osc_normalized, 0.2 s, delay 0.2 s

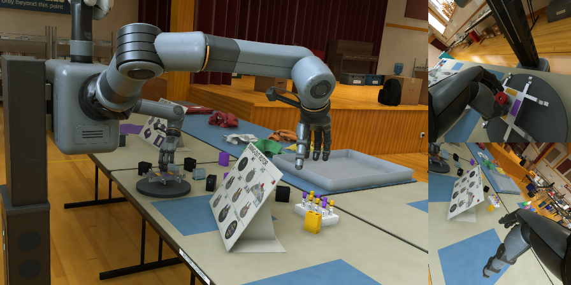R 441 -558 1181, -1 0 -100, 84 54 -1, 96, tips 17 -13 122, 29 106 123, 6 107 125, -18 107 121. L 479 312 904, -2 0 -100, 58 82 -1, 32, tips 17 -22 123, 26 -70 125, 6 -71 125, -13 -42 58. Base. Camera -249 -1249 1425, 51 83 -23, 86 -51 8

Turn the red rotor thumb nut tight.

[0.000, 0.000, 0.000, 0.000, 0.000, 0.000, -1.00, 0.000, 0.000, 0.000, 0.000, 0.000, 0.000, 0.000, 0.000, 0.000, 0.000, 0.000, 0.000, 0.003, 0.001, 0.002, 0.009, 0.006, 0.651, 0.27, 0.003, -0.006, 0.000, 0.000, 0.000, 0.000, 0.000, 0.000, 0.000, 0.001, 0.006, 0.020, 0.000, 0.000, 0.000]
